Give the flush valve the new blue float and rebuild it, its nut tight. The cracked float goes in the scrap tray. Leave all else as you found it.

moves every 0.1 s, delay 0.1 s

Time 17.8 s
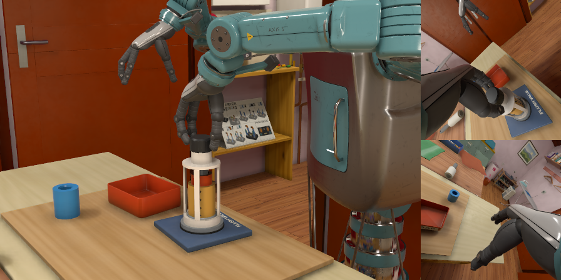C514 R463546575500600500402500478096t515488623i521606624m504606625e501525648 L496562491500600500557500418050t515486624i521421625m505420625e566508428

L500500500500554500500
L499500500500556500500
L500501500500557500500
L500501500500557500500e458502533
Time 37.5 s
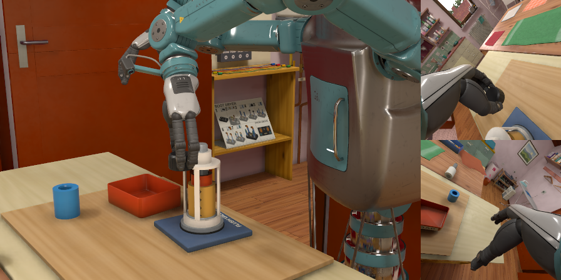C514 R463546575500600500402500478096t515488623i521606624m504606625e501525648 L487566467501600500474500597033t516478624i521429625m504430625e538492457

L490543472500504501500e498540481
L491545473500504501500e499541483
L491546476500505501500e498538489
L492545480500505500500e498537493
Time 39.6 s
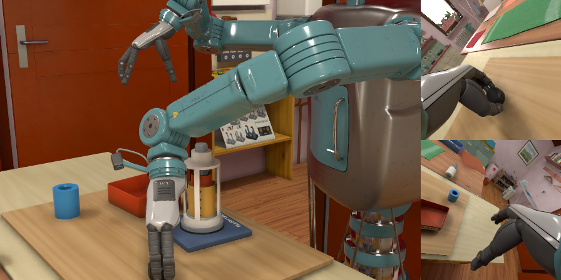C514 R463546575500600500402500478096t515488623i521606624m504606625e501525648 L480602448500600500489500599042t515483624i521425626m504425625e537521448

L502461506500509500500t500503500
L504457511500514500500e514472490
L506457516500517499500e515472491
L508458521500519499500e514475493
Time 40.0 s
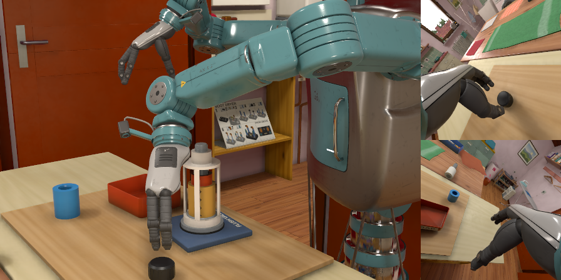C514 R463546575500600500402500478096t515488623i521606624m504606625e501525648 L481587450499600500502500600053t515488624i521419626m504419626e542512444

L509460524500519500500t500499500e514477493
L510462526500519500500e514477496
L510465528500518499500t500498500i500502500m500502500
L511468532500518499500t501495500i500503500
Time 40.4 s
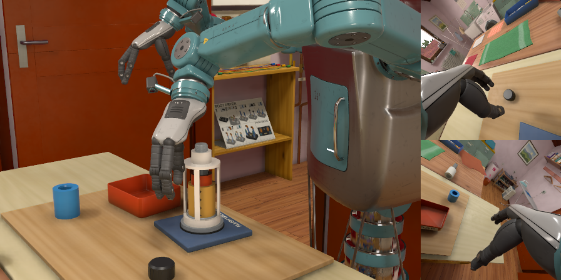C514 R464546575500600500402500478096t515488623i521606624m504606625e501525648 L485568461499600499532501595053t515487624i521419626m504420626e549500441

L512471535501519500500t500498500i500502500
L514476537501519500500
L514482539500518499500t500501500
L514491541500518499500e497488509
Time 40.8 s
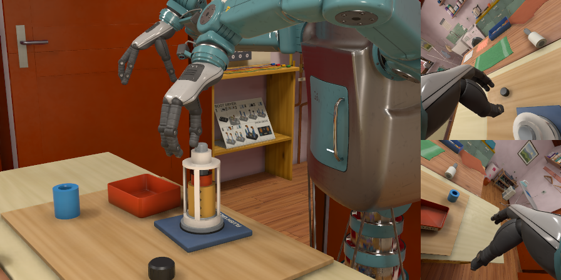C514 R464546575500600500402500478096t515488623i521606624m504606625e501525648 L490558474499600500554500584048t515484624i521421626m504421626e551496441

L514500540500518500500
L511507530501514500500
L507510519501509499500
L503507509
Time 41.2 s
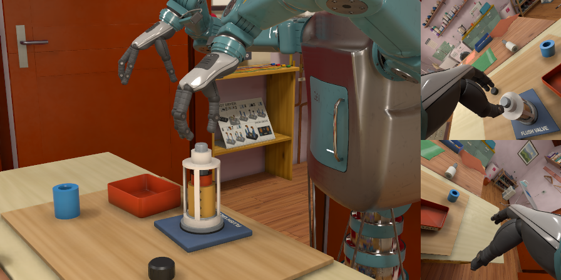C514 R464546575500600500402500478096t515488623i521606624m504606625e501526648 L495557489499600499572501569049t515485624i521421626m504421626e549493445

L501502502500501500500
L500500500
hold
hold
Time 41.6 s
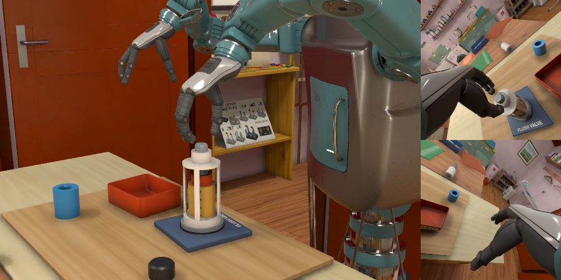C514 R464546575500600500402500478096t515488623i521606624m504606625e501526648 L496559492500600500575500566049t515485624i521421626m504421626e548493445

L500506499
L500512499
L500517500
L499518500
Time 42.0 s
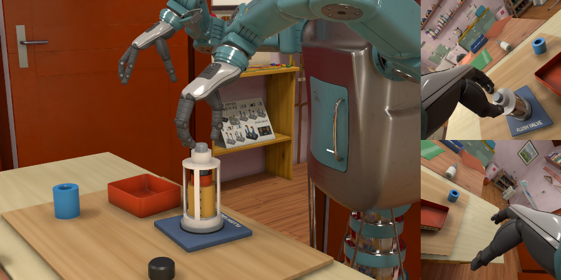C514 R464546575500600500402500478096t515488623i521606624m504606625e501526648 L496563491500600500575500566049t515485624i521421626m504421626e547495445

L500516500
L500513500t500497500i500503500m500503500
L500508500t500492500i500509500m500509500
L500505500t500488500i500513500m500512500
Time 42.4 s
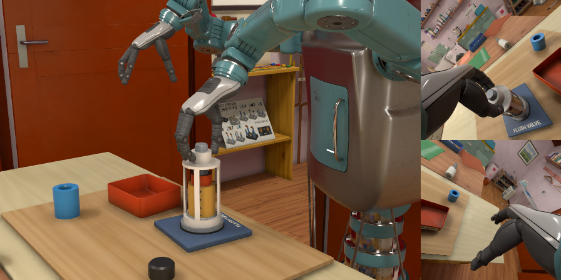C514 R463546575500600500402500478096t515488623i521606624m504606625e501526648 L496568491500600500575500566042t515482625i521425626m504425626e545498445

Lt500499500i500502500m500501500
Lt501490498i500506498m500503499
Lt502476493i499515495m501507497
Lt504463486i499524492m501513496
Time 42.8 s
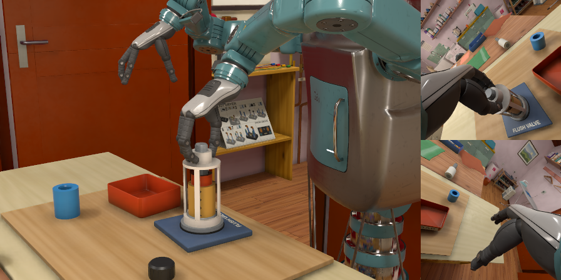C514 R463546575500600500402500478096t515488623i521606624m504606625e501526648 L496569491500600500575500566032t515477624i521430625m504430625e545499445

Lt504464485i499525491m501512495
Lt504463485i499526491m500514495
hold
L499495500
L500487500t504465486m501512496e505489500
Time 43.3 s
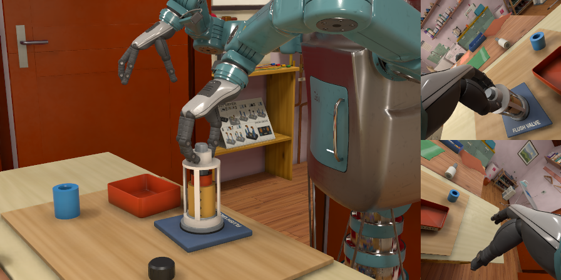C514 R463546575500600500402500478096t515488623i521606624m504606625e501526648 L496569491500600500575500566028t515475624i522431625m503431625e545499445

L500475500t504467487i499523492
L500464500t503469488i499521493m501510496
L500457500t503471490i498520494m501510497
L500455500t503473491i498519494m501509497
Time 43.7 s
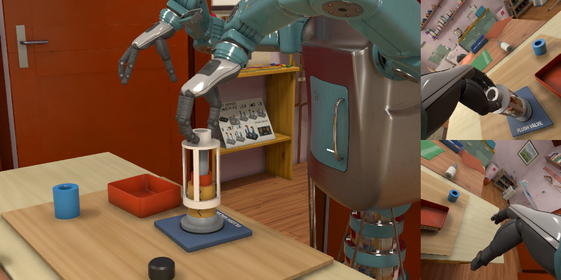C514 R463546575500600500402500478096t515488623i521606624m504606625e501525648 L496555491500600500575500566029t515475624i522431625m503431625e549492445

L500455500e513480502
L500454500t503474492i499518495e513480503
L500454500t502475492m501509497e512482503
L499454500t503474492e510484504
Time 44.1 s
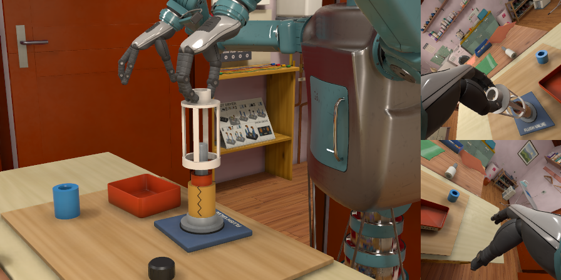C514 R463546575500600500402500478096t515488623i521606624m504606625e501525648 L496536491500600500575500566029t515475624i521431625m504431625e554484446

L494458497t503473491i499519494e507486506
L486465493
L476482488t503472491i499520494m500510497
L467505484t503471489m500510496
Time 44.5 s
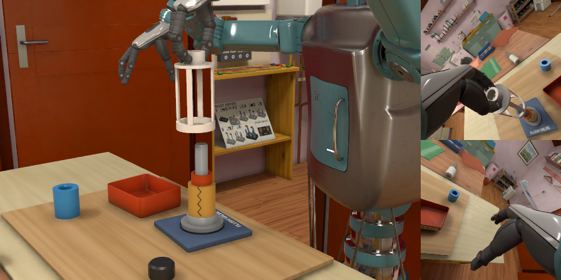C514 R464546575500600500402500478096t515488623i521606624m504606625e501525648 L492522489500600500575500566029t515475624i521431625m504431625e556480448

L464525482i499521493
L467537482
L471544484t503470489e487519497
L474547486
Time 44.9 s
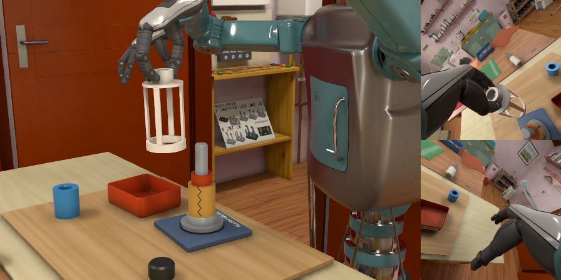C514 R463546575500600500402500478096t515488623i521606624m504606625e501525648 L478533482501600500575499566029t515475624i522431625m503431625e550486448

L476548489t503469488i498522492m501511496
L478550489
L479551490
L481551491e486523503
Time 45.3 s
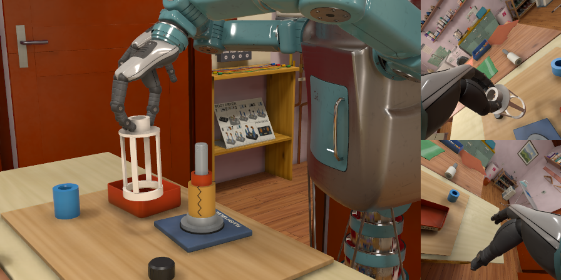C514 R463546575500600500402500478096t515488623i521606624m504606625e501525648 L467556477501600500575500566029t515475624i520431625m503431625e543498448

L485546492e489521503
L490538494e491519502
L494528497e494515501
L497518499e498508500
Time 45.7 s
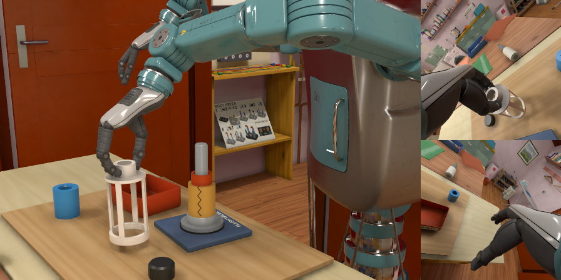C514 R463546575500600500402500478096t515488623i521606624m504606625e501526648 L462571474500600500575500566029t515475624i520431625m503431625e539505449

L500510500
hold
hold
hold
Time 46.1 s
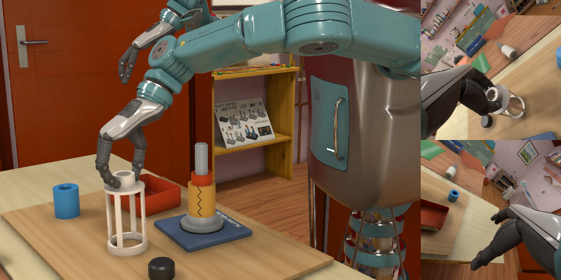C514 R464546575500600500402500478096t515488623i521606624m504606625e501525648 L462574474500600500575500566029t515475624i520431625m503432625e538507449

hold
Lt502476492i500516495m501508497
L500501500500499500500t501492498i500506499m500503499
L500500500500498500500t500501500i500499500m500499500
L499500500500498500500t500501500
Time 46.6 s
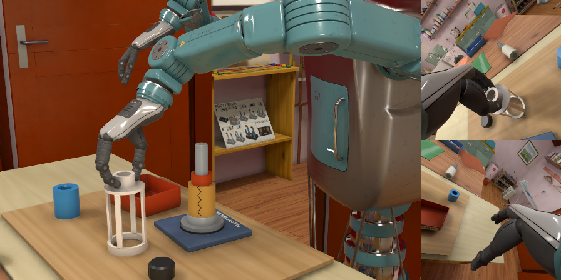C514 R464546575500600500402500478096t515488623i521606624m504606625e501525648 L462574474500600500574500567031t515477624i521431625m503431625e538507449

L499500500500498500500t500501500i499498500m500498500
L500498500500498500500t500501500i500498500m500497500
L500491500500498500500t500505500i500494500m500494500
L500482501t500509500i500489500m501490500
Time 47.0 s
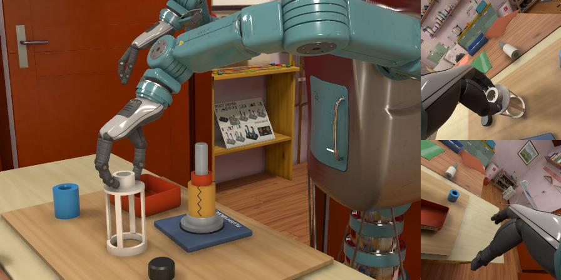C514 R463546575500600500402500478096t515488623i521606624m504606625e501525648 L462574474500600500572500569035t515479624i520428625m503428625e538507450

L504472502500500500500t500507500i500493500m501493500
Re500500501 L510466505500501500500e509481497
L522467511i501500500e513479495
L535475518500502500500e516481492
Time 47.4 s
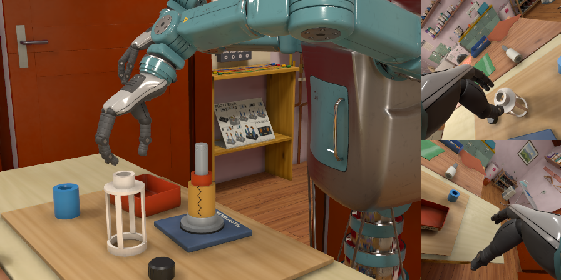C514 R463546575500600500402500478096t515488623i521606624m504606625e501525648 L465562476499600500572501569051t514486624i520420625m504420625e540502449

L544485522e516487490
L547494523500502499500e514489492
L547502524e509493495
L544507523500502499500e506495497
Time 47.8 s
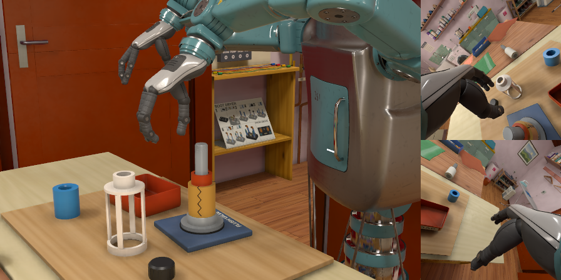C514 R464546575500600500402500478096t515488623i521606624m504606625e501525648 L483557485499600500574501567051t515487624i521420625m504420625e546495446

L534507518
L523507511
L511504506
hold
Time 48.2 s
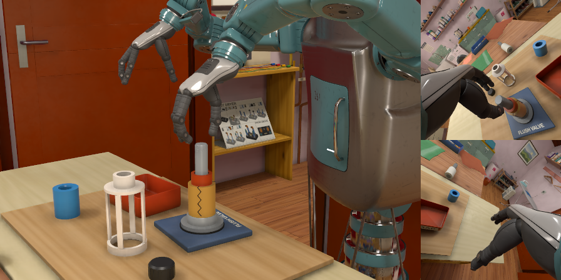C514 R464546575500600500402500478096t515488623i521606624m504606625e501525648 L495559491499600499575501566051t515487624i521420625m504420625e548494445

hold
hold
L500508500
L500516500
L500524500
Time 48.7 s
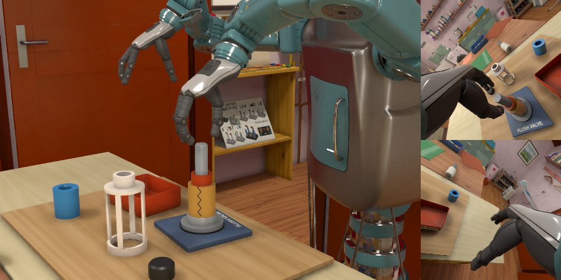C514 R464546575500600500402500478096t515488623i521606624m504606625e501525648 L496561491500600500575500566051t515487624i521420625m504420625e547496445

L500528500
L500529500e492512502
L500526500
L500521500
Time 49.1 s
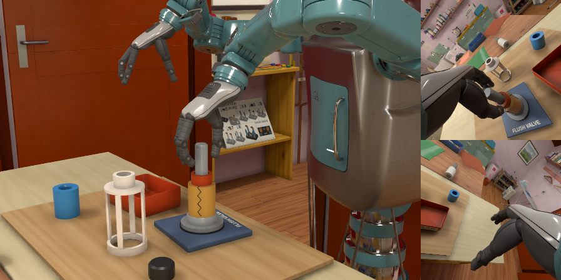C514 R463546575500600500402500478096t515488623i521606624m504606625e501525648 L496571491500600500575500566051t515487624i521420625m504420625e544500445

L500517500t501497500i500503500m500502500
L500511500t501491500i500508500m500508500
L500505500t500488500i500512500m500512500
L500502500t500492500i500508500m500508500
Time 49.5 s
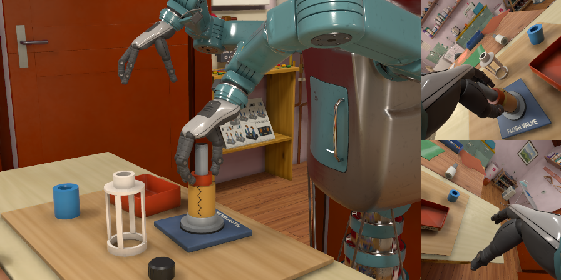C514 R464546575500600500402500478096t515488623i521606624m504606625e501525648 L496578491500600500575500566045t515484624i521423625m504423625e542504446

Lt500492499i500505499m500501500
Lt502478494i499513496m500504498
Lt504464487i499521493m500509496
Lt504467488m501510496
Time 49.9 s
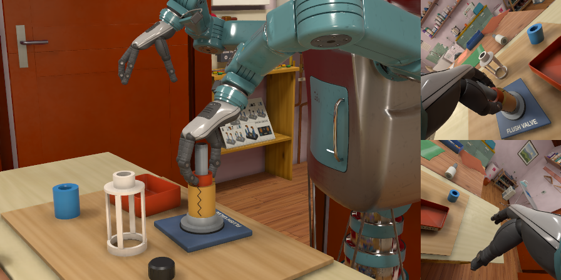C514 R464546575500600500402500478096t515488623i521606624m504606625e501525648 L496579491500600500575500566033t515477624i521429625m504429625e542504446

Lt503473492i499519495
Lt503475492i499518495m501509498
L500495500
L500487500t503474492
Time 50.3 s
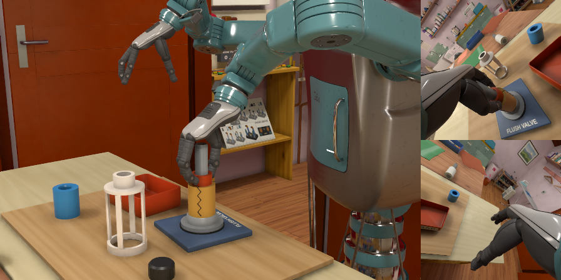C514 R464546575500600500402500478096t515488623i521606624m504606625e501525648 L496579491500600500575500566031t515476624i522430625m504429625e542504446

L500476500
L500466500e510481498
L500459500500501500500e513477498
L500456500500502500500t503475492i498517495e515476498
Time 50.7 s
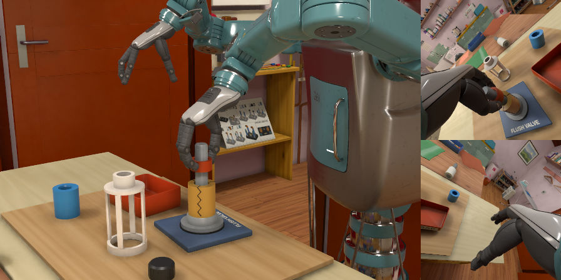C514 R463546575500600500402500478096t515488623i521606624m504606625e501525648 L496570491500600500575500566031t515476624i522430625m504429625e545500445

L502461496500504500500
L505471489500507500500
L511490479500511499500
L515510470500514499500
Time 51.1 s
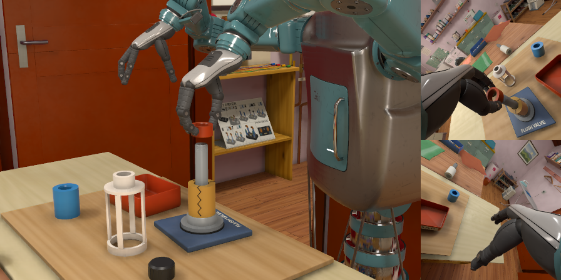C514 R463546575500600500402500478096t515488623i521606624m504606625e501525648 L497554489500600500579500561031t515476624i522430625m504429625e552492442

L517527466500515500500t503474492i499518495
L516536467500516500500t503470490i499520494m500510497
L515541470500516500500t504467488i499523493m500512496
L515543472500517500500t504465487i498524492
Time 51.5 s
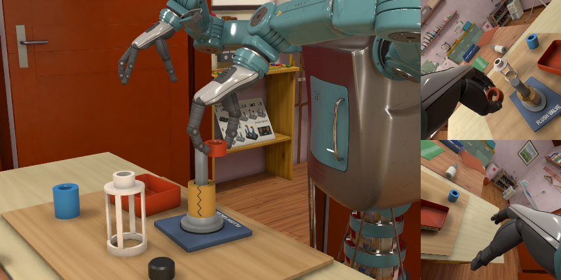C514 R463546575500600500402500478096t515488623i521606624m504606625e501525648 L503563477500600500590500543031t515476624i522430625m504429625e569503428

L514544474500517500500t504466487i498523492
L513545475500517500500t504467488m501511496
L512547477500516500500t504468488i499522493
L511548479500516500500
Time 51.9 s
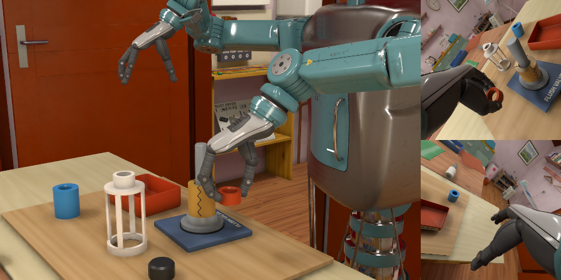C514 R464546575500600500402500478096t515488623i521606624m504606625e501525648 L509583464500600500599500517031t515476624i521430625m503430625e589520421

L509543483500515500500t503469489i499521494m501510497
L505535489500512500500
L502526495500507500500e502510500
L501517499t503470490
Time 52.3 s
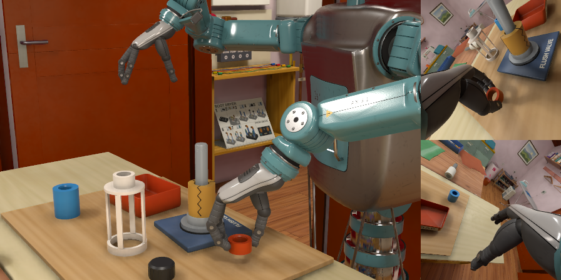C514 R464546575500600500402500478096t515488623i521606624m504606625e501525648 L513600458500600500600500498031t516476624i521430625m503430625e594525421

L500509500t503471490i499520493
L499503500t502472491i499520494m501510497
Li499519494m501509497
L500501500500500500500
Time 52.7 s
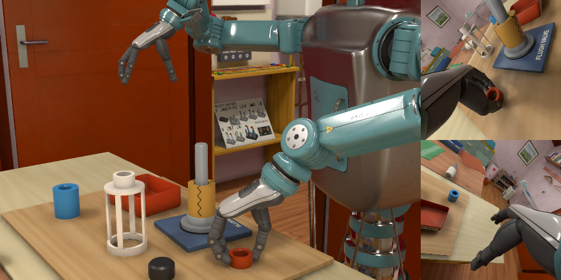C514 R464546575500600500402500478096t515488623i521606624m504606625e501525648 L513603458500600500600500497031t516476624i521430625m503430625e593526421

hold
L500500500
hold
hold
hold
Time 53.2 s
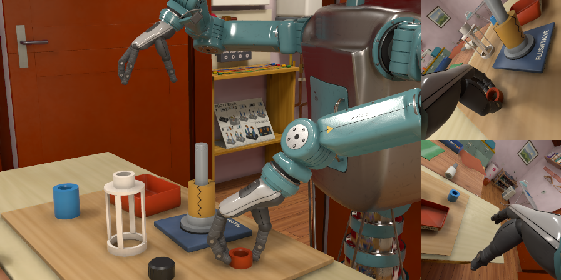C514 R463546575500600500402500478096t515488623i521606624m504606625e501525648 L513603458500600500600500497031t515476624i521430625m503430625e594526421

L500501500500499500500t502475492i499516495m501508497
L500501500500498500500t501489498i500507499m500503499
L500501500500498500500t500501500i500499500m500499500
L500501500500498500500t500501500i500499500m500499500
L500501500500498500500t500501500i500498500m500498500
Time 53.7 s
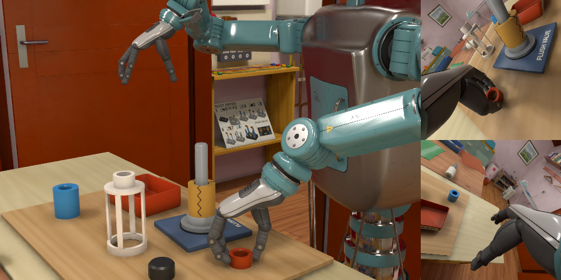C514 R464546575500600500402500478096t515488623i521606624m504606625e501525648 L513603458500600500600500499034t515478624i521429625m503429625e593526421

L500499500500498500500t500502500i500498500m500498500
L500492500t500505500i500496500m500496500
L500483500501499500500t500510500i500490500m500490500
L498470502505500500500t500513500i500487500m501487500
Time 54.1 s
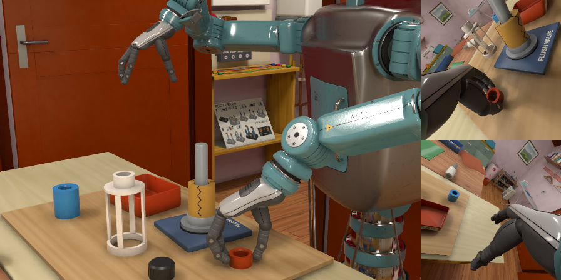C514 R463546575500600500402500478096t515488623i521606624m504606625e501525648 L513602458500600500600500501039t515480624i521426625m503426625e594526421

L495461505509500500500t500509500i500491500m501491500
L490458513513501500500
L485462521517502500500
L479468528518502500500
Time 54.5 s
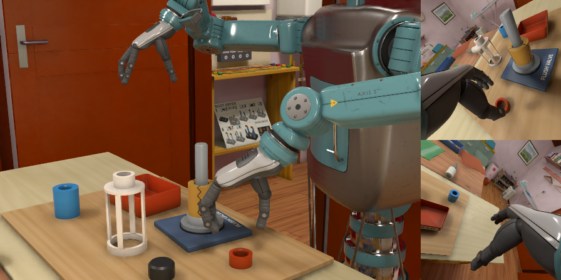C514 R464546575500600500402500478096t515488623i521606624m504606625e501525648 L510586462500599514600500501062t515492624i521414626m504415625e596523421

L477473531518501500500
L476479534518501500500
L476485533518502500500e471493503
L481492527514501500500e476492503
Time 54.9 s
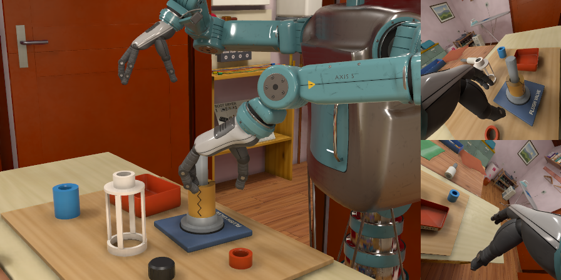C514 R463546575500600500402500478096t515488623i521606624m504606625e501525648 L502576474501593536600500499062t515492624i521414626m504414625e589521421

L487496518509500500500e483496503
L494498509505500500500
L498499503
hold
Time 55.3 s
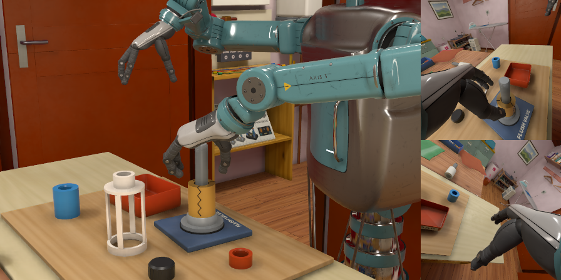C514 R463546575500600500402500478096t515488623i521606624m504606625e501525648 L496573483502587550600500497062t515492624i521414626m504414625e581519422

hold
L500505503
L501511506
L501516509
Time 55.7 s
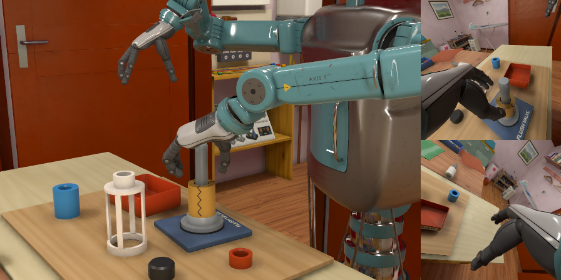C514 R464546575500600500402500478096t515488623i521606624m504606625e501525648 L496574484501587550600500497062t515492624i521414626m504414625e581520422

L501518510
L500518510
L500517509
L500514507
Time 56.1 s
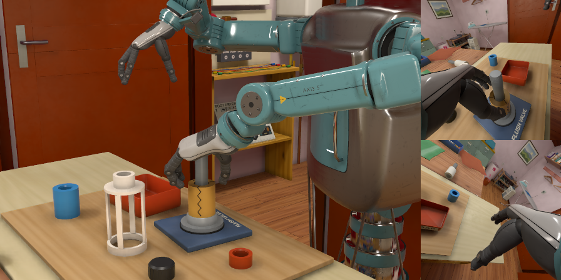C514 R463546575500600500402500478096t515488623i521606624m504606625e501525648 L496581488501587550600500497062t515492624i521414626m504414625e578522423

L501511506t500496500i500503500m500503500
L501507504t500490500i500508500m500508500
L500503502t500488500i500512500m500512500
Lt500496500i500502500m500501500
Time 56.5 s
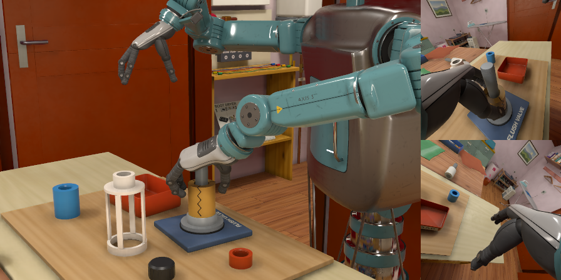C514 R463546575500600500402500478096t515488623i521606624m504606625e501525648 L496586490501587550600500497056t515488624i521418626m504418625e575523423

Lt501484497i499509498m500504499
Lt503469492i499518496m500508498
Lt504461488i499525494m500513497
L500500500t504463488
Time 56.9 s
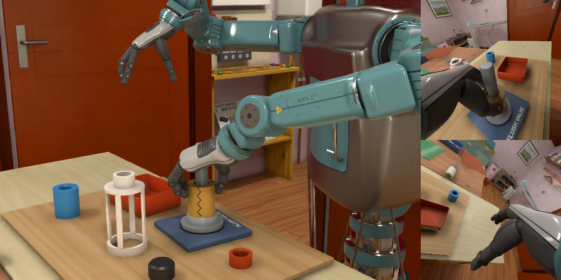C514 R464546575500600500402500478096t515488623i521606624m504606625e501525648 L496586491501587550600500497044t515482624i521422625m504422625e575523423

Lt504461487i499527493m501515496
Lt503462487m501514496
L500496500t503466489i499524494m501513497
L500487500t502469491i499521496m500511498
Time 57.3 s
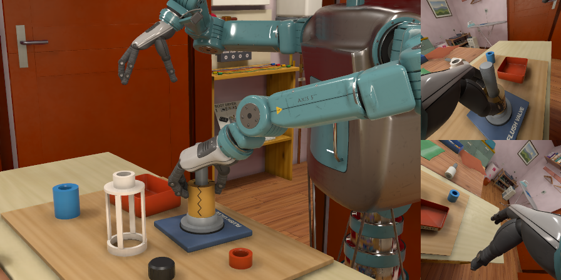C514 R463546575500600500402500478096t515488623i521606624m504606625e501525648 L496586491501587550600500497043t515481624i521423625m504423625e575524423

L500475501t502472493i499519497m500510498
L500464500t502475494i499517497m500509498
L499458500t502477495i500516497e505484500
L500455500t501479495i500514497m501508498
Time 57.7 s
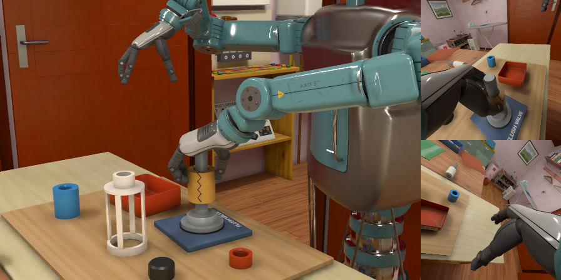C514 R463546575500600500402500478096t515488623i521606624m504606625e501525648 L496574491501587550600500498044t515482624i521423626m504423625e578519423

L500455500t501480495m501507498
L500455500t501479495
L499454501500498500500t502474494i499517497m500509498
L498452502500495500500t503469492i499519496m500510498
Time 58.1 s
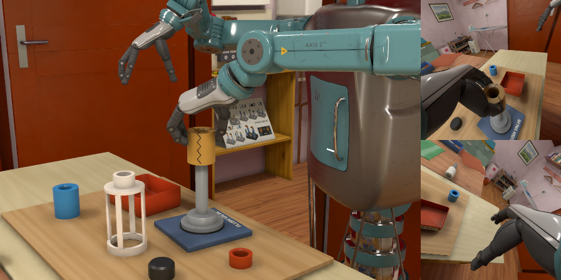C514 R463546575500600500402500478096t515488623i521606624m504606625e501525648 L496558491501587550600500497044t515483624i522423625m504423625e579515423

L494455509500491500500t503467491i499521495m500511497e491479506
L486464517500489500500t503468491e480476510
L477479527500488500500t503469491i499520495e468474516
L470496534500487500500
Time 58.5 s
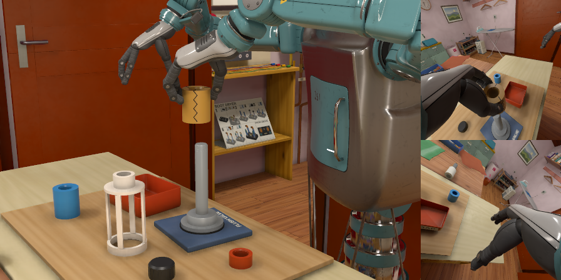C514 R464546575500600500402500478096t515488623i521606624m504606625e501525648 L492538495495587549599500511043t515482624i522423625m504423625e572504427

L467510538500486500500t503471492i499519496m501510498
L467518539500486500500
L468524538500486501500t502473493i499518497m501509498
L470530535500486501500t502474494i499517497m500509498e454500536
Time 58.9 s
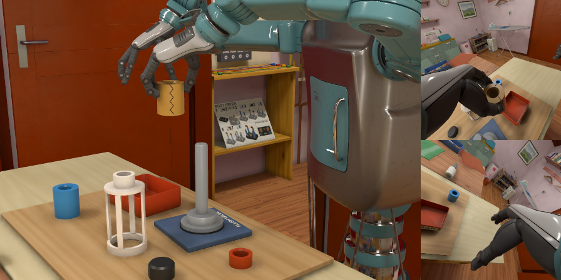C514 R463546575500600500402500478096t515488623i521606624m504606625e501525648 L478543511486587547595500530044t515482624i522423625m504423625e552499439

L474536531500486501500t502475494e458507535
Re500499500 L479542526500486500500i499516497m500508498e462515533
L484548520501486500500t502476495e468522529
L489553514501486500500e473528525
